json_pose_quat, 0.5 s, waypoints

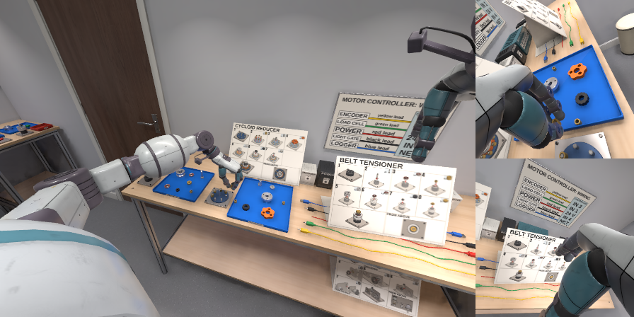R 693 0 483, 0 0 -100, 100 0 0, 119, tips 21 -13 152, 30 130 154, 6 130 155. L 646 535 95, 2 -2 -100, -63 77 -3, 1, tips 21 -47 153, 34 -70 155, 9 -68 153. Camera 154 59 665, 64 56 -53, 66 -75 0
{"right": {"position": [0.693, 0.000, 0.483], "rotation": [0.001, -0.707, -0.707, -0.001], "gripper": 0.119, "thumb": [0.021, -0.013, 0.152], "index": [0.030, 0.130, 0.154], "middle": [0.006, 0.130, 0.155]}, "left": {"position": [0.646, 0.535, 0.095], "rotation": [0.009, -0.336, 0.942, -0.012], "gripper": 0.001, "thumb": [0.021, -0.047, 0.153], "index": [0.034, -0.070, 0.155], "middle": [0.009, -0.068, 0.153]}}

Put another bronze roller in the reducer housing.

{"right": {"position": [0.694, 0.000, 0.483], "rotation": [0.001, -0.707, -0.707, 0.000]}, "left": {"position": [0.579, 0.581, 0.070], "rotation": [0.008, -0.376, 0.926, -0.014], "gripper": 0.000, "thumb": [0.022, -0.055, 0.150], "index": [0.033, -0.065, 0.153], "middle": [0.009, -0.067, 0.153]}}
